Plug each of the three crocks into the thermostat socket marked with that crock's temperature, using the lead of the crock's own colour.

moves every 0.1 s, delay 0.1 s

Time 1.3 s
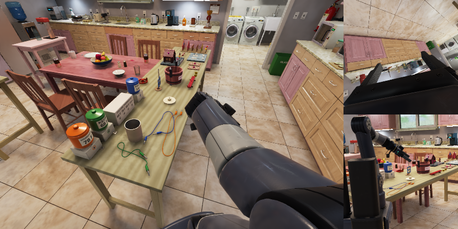C540 R561597350566563542455488589110e530531247 E479540

hold
B501498502
B502493506
B504486512
B506479518
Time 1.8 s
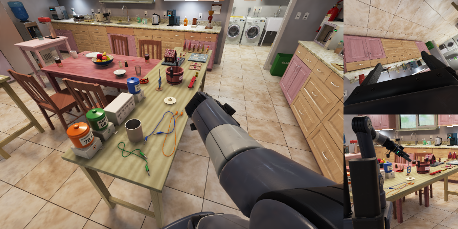C540 R561597350566563542455488589110e531531247 E479540

B509472525
B511466530
B513460535
B516454540
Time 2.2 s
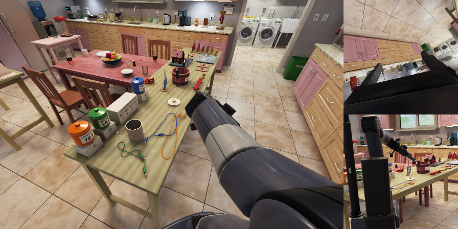C540 R561597350566563542455488589110e531531247 E479540

B518449545
B519446548
B520443551
B522438556
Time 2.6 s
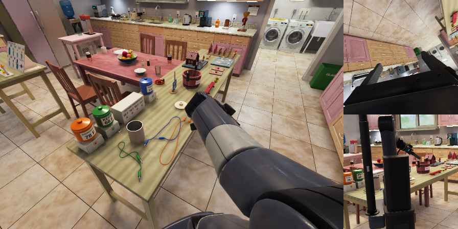C540 R561597350566563542455488589110e528531245 E479540

B522436557
B522435558
B524433560
B524433560
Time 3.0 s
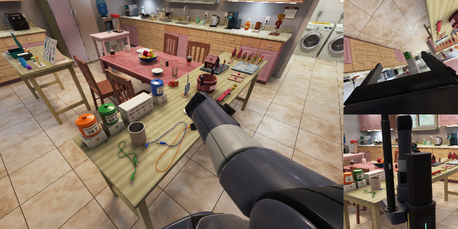C540 R561597350566563542455488589110e530531247 E479540

B523435558
B523435558
B523436556
B521440553
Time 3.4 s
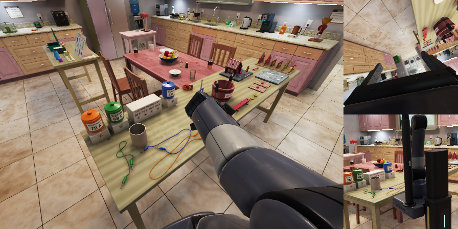C540 R561597350565563542455488589110e530531247 E479540

B520443551
B518447548
B516452543
B515456539
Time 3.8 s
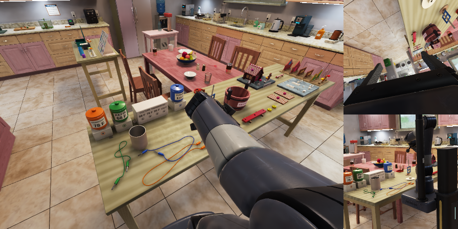C540 R561597350565563542455488589110e528531245 E479540

B513461534
B510468528
B508474523
B506480518
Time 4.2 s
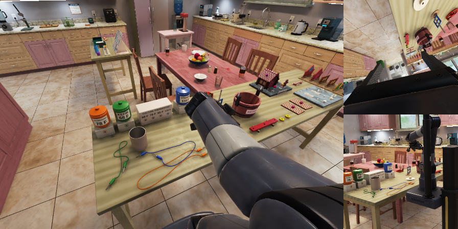C540 R561597350566563542455488589110e530531247 E479540

B504487511
hold
hold
hold
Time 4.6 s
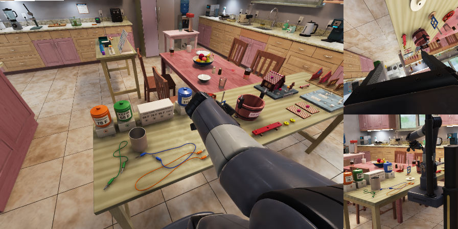C540 R561597350566563542455488589110e530531247 E479540

hold
hold
R500501500
R500505500e500505500
R501511500e500512500
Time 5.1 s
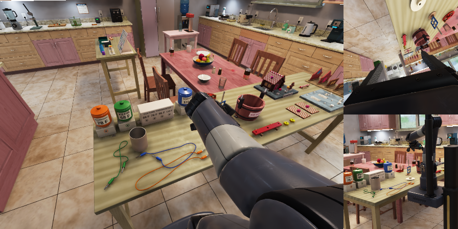C540 R561597350566563542455488589110e530531247 E479540

R501518500e500518500
R500523500e500520501
R500526501e500520503
R500523501e500520502
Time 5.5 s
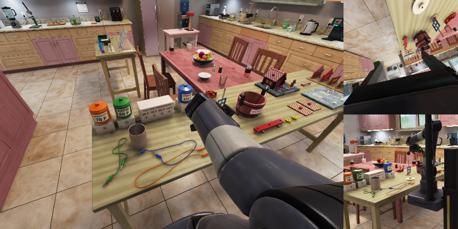C540 R561599350566563542455488589110e530530248 E479540

R500520500e500520500
R500519500e500520499
R501520500e500520499
R501519500e500520500
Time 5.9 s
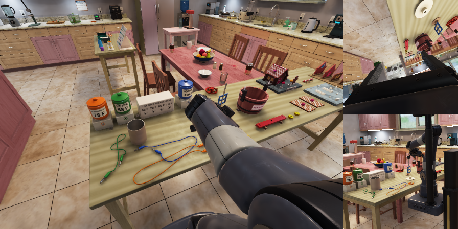C540 R561599350566563542455488589110e530529248 E479540

R500519500e500520500
R500520500e500520500
R500520500e500520500
R500519500e500520500
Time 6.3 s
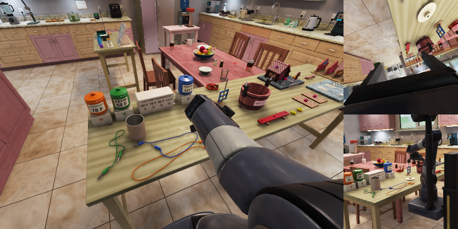C540 R561599350566563542455488589110e530530247 E479540

R500519501e500520500
R501517501e500521499
R501512500e500520497
hold
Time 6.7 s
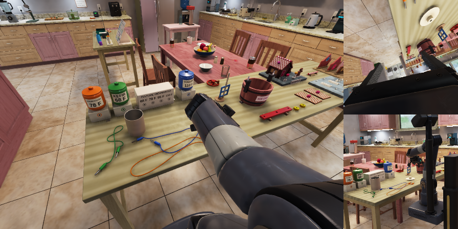C540 R561597350566563542455488589110e530531247 E479540

R500501500
hold
hold
hold
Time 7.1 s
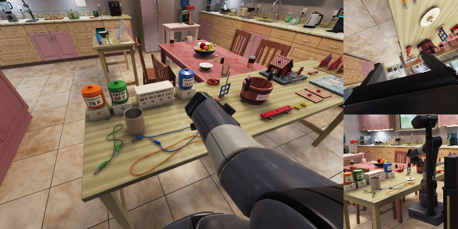C540 R561597350566563542455488589110e530531247 E479540

E501500
E510500
E523500
E530500
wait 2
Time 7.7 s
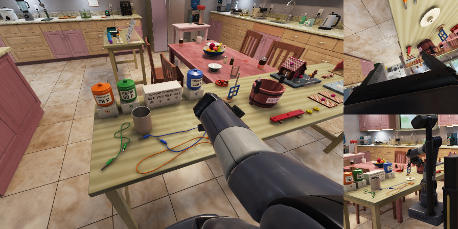C540 R570597346568563537462488592110e532531245 E484540

hold
hold
hold
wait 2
R496503503499500502500
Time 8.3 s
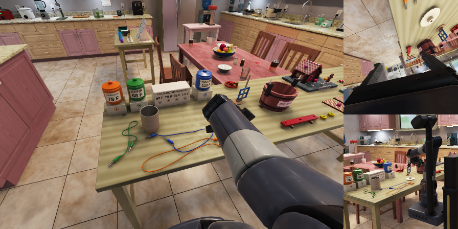C540 R575597343570563534466488593110e533531244 E486540

R490506506497499504492
R481511511495498507500
R472516516493497510488
R464519519491496512500
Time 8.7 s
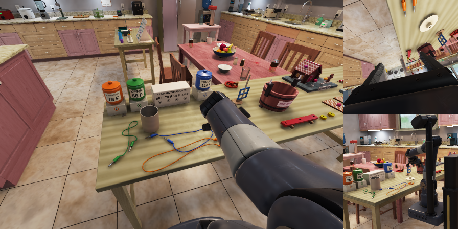C540 R570600345565569532465490593102e533530247 E486540

R459521519490496513493
R455522517489495514500
R452522516489495514493
R451520514490495514500
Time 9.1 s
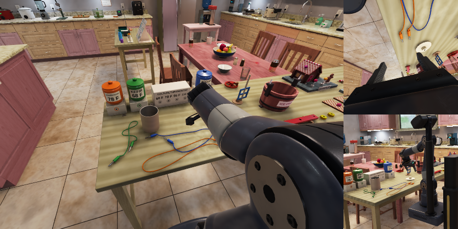C540 R550610354547586523460498592082e533529265 E486540

R450519511490494514493
R449518508489493514500
R449517506489493513493
R448515504489493513500
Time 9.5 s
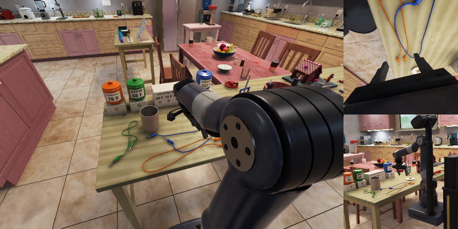C540 R530617358529595512453503588073e531529274 E486540

R447514503489493513494
R448513500490493513500
R447513498490493513493
R446511496489493513500
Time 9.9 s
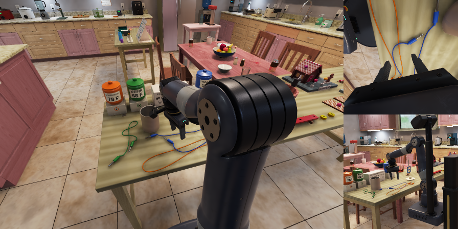C540 R507624359511599498443507582060e526532286 E486540

R446510494489493513494
R446509492490492514500
R448508491490492513493
R448506489490492513500
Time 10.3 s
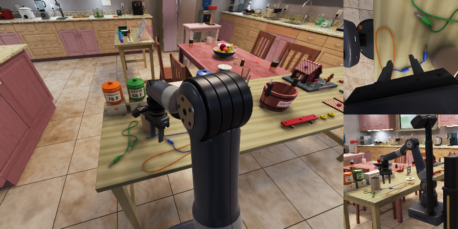C540 R483628356493598482433508573047e519536296 E486540

R448505487489492513494
R449504485489492513500
R450504485490492513495
R456503485491493512500
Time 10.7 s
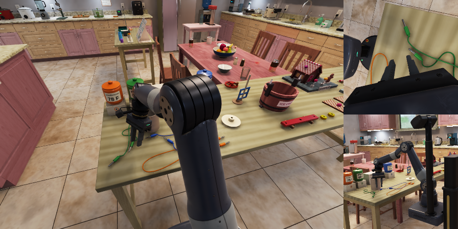C540 R457631350477590463422505562029e508543306 E486540

R463501486492494511500
R475500490494496508500
R484500494496498505500
R493499497
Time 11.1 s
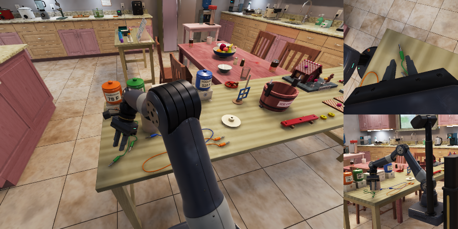C540 R443632345469582452417501555029e503548310 E486540

R499499498
hold
hold
hold
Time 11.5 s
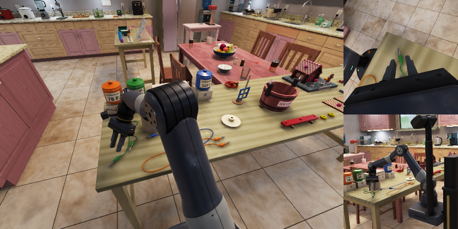C540 R442632345468581451417500555029e503548310 E486540

hold
hold
R502499499
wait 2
R501499500
hold
R501501499
R501505498
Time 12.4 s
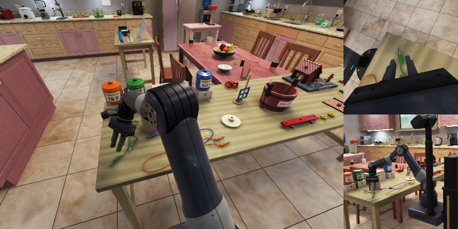C540 R442632345468581451417500555029e503547310 E486540

R501510496
R501516494
R500519494
R500518495501501501500
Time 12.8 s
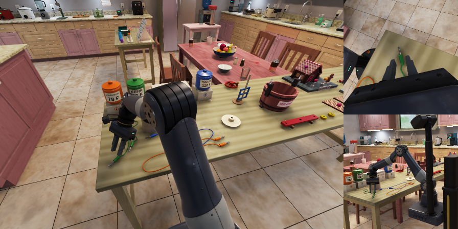C540 R442639343468581451417500555029e502549311 E486540

R500515496
R500511497500500500500
R500508498
R500505498
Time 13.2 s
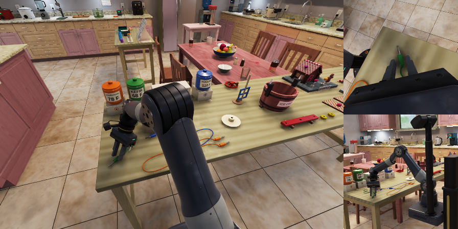C540 R441645341467581451417500556029e501550312 E486540

R500503499
hold
hold
R501499500500500500495
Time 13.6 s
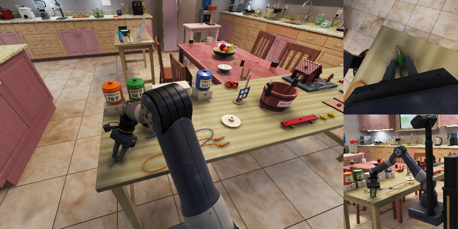C540 R441645341467581451417500556029e500550312 E486540

hold
R501499499500500500495
R501499499
R501499500500500500495
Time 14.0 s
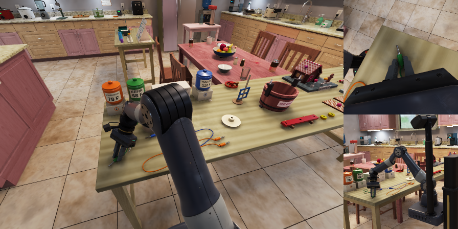C540 R441645341467581451417500556019e500550312 E486540

R501499500
R501499499500500500496
R501499499
R501499499501500500496
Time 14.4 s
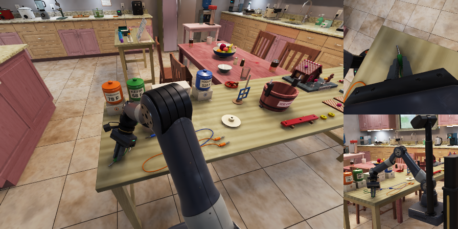C540 R441645341467581451417500556013e500550312 E486540

hold
hold
hold
R501495500
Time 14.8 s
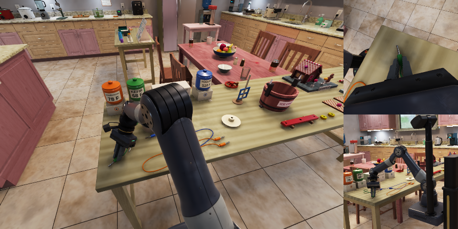C540 R441645341467581452417500556013e500550312 E486540

R501490500
R501485501500502501500
R501481503500504502500
R501482506501507502500
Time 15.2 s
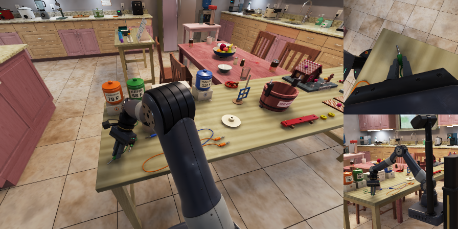C540 R441641342466581452418499558013e501549310 E486540

R500485510502510503500
R501490513504513504500
R501494516505516505500
R501497517505518505500
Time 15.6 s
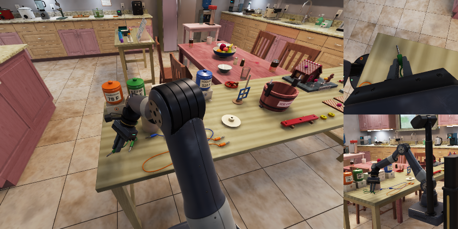C540 R441635348453581465432491573013e507544306 E486540

R501498518505518504500
R502497518505517503500
R502497518506517503500
R502496518506517503500
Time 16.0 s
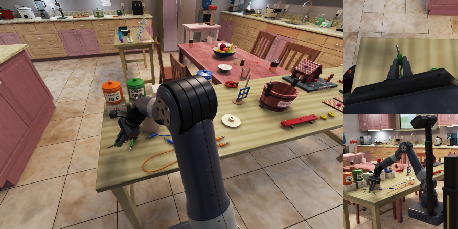C540 R441634356441580486454482587013e511541303 E486540

R503496519506517503500
R503496521506517503500
R504495523507518502500
R505494524507518501500
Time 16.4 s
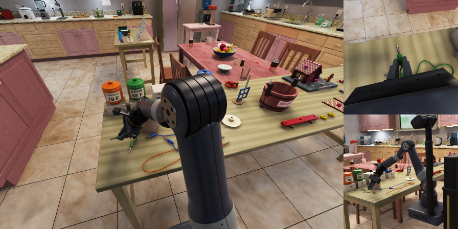C540 R442633366438578509479473594013e513539299 E486540

R505493525506517501500
R505493527506517501500
R506492528506518500500
R507492527506518499500
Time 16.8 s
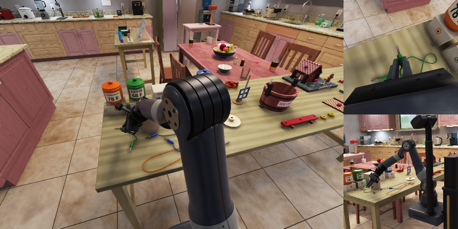C540 R444630377443576532504464593013e513538298 E486540

R507492527507518499500
R506492526507518499500
R507492526506518499500
R507493526505517498500
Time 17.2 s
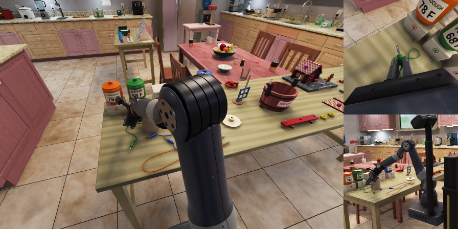C540 R447628388454573551525456586013e512538298 E486540

R507493525505517498500
R508492525506518498500
R509493525505518497500
R510494523505518497500
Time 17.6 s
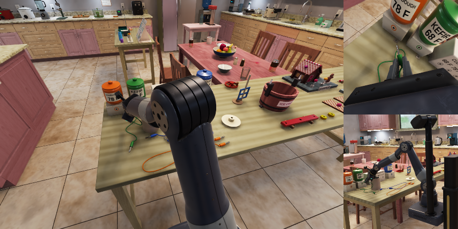C540 R450625401475570567546448572013e507541301 E486540

R511495521505518497500
R511495516505518496500
R511497513505519496500
R512499510505518496500
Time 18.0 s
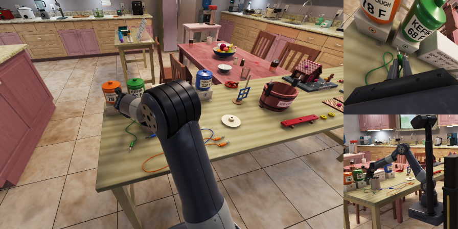C540 R454623408496566575559441555013e503544304 E486540

R512500509504518496500
R513500508503518496500
R513500508503518495500
R511500506503516495500
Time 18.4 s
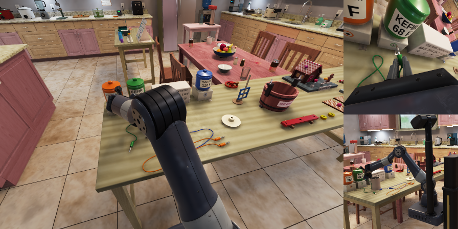C540 R459624412524561576567433532013e495551309 E486540

R509500505502513496500
R507499503501509498500
R505499502501506499500
R503500501500503499500
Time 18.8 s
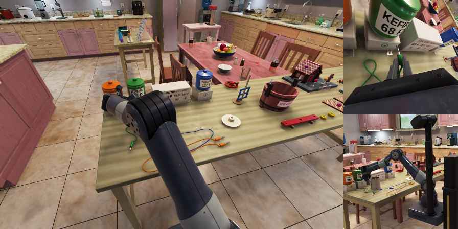C540 R462624414538558572568430520013e491556313 E486540

hold
hold
hold
R499504500501500499500
R497510500501500498500
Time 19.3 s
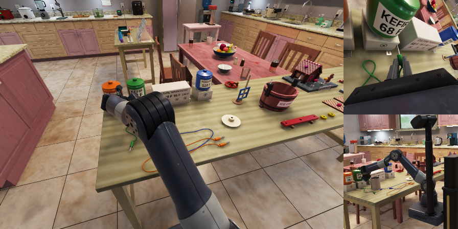C540 R462624414539557572568429520013e490557313 E486540

R494517501501500497500
R491522502502500496500
R491522503502500496500
R493516504501500496500
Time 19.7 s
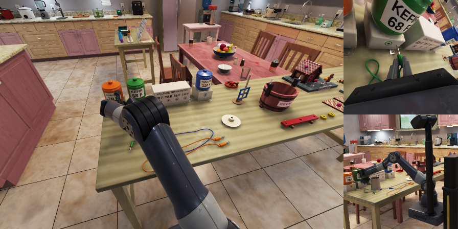C540 R459633415542554573564425518013e485564316 E486540

R496508506
R498504508
R499500510
R498499511
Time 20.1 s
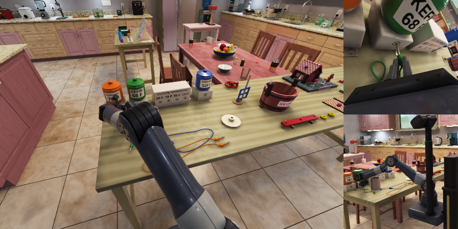C540 R457637418544552573562423518013e483569319 E486540

R498498510501499500500
R498499509
R499499508
R499499506
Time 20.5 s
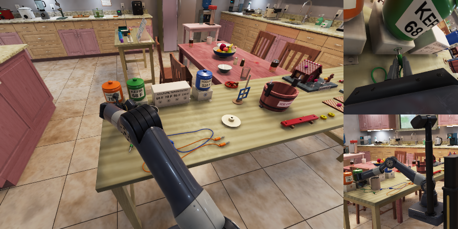C540 R456637422544552574562423517013e482572321 E486540

R500499504
hold
hold
R499498506501498501492
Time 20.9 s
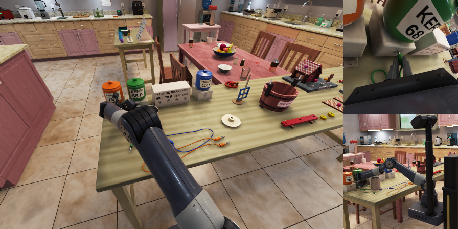C540 R455637424544552573562423518013e482573322 E486540

R499498509
R498499511502498501500
R497499513503499501500
R497499514
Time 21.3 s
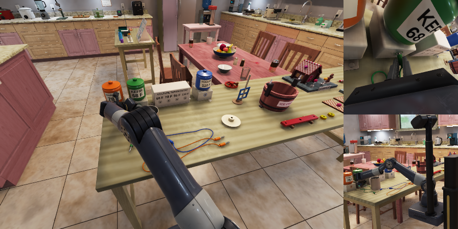C540 R455637425544552574562423518012e481574323 E486540

R498498514502498500500
R499498512
R499498512502497501500
hold
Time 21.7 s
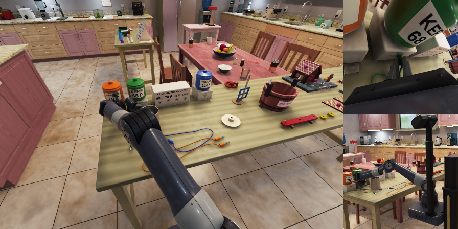C540 R454637427545552573562423517012e480577325 E486540

hold
R499498508502497501500
R500498504502498501500
R501498501
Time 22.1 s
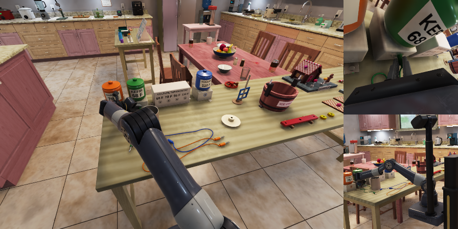C540 R454637426544552573562423518012e481576324 E486540

R502498499501499500500
R502498498
hold
hold
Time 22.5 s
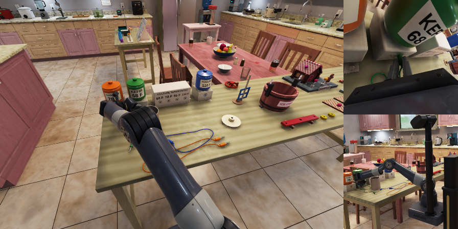C540 R454637426544552573562423518012e481575323 E486540

R502498498500500500515
hold
hold
hold
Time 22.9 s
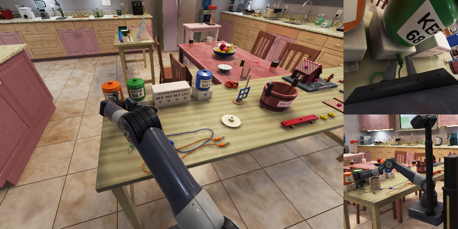C540 R455636425544552573562423518027e481575323 E486540

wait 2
R498496498
R495493495
R492490491500498501500
R490488488500496502500
